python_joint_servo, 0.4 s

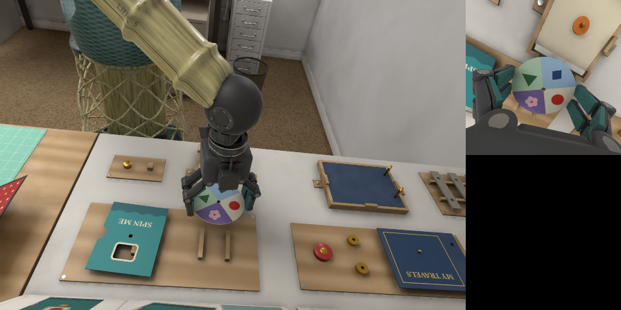R joints 118 -7 43 73 -41 -58 55, 813 194 52, 2 0 -100, 2 100 0, 102. Torso joints 540. Camera 1161 79 540, -68 25 -69, 22 97 13
arm.servo_j([2.067, -0.126, 0.748, 1.275, -0.716, -1.014, 0.954])
arm.gripper.move(0.102)
torso.move(0.540)

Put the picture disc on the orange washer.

arm.servo_j([2.173, -0.196, 0.663, 1.388, -0.562, -0.910, 1.501])
arm.gripper.move(0.098)
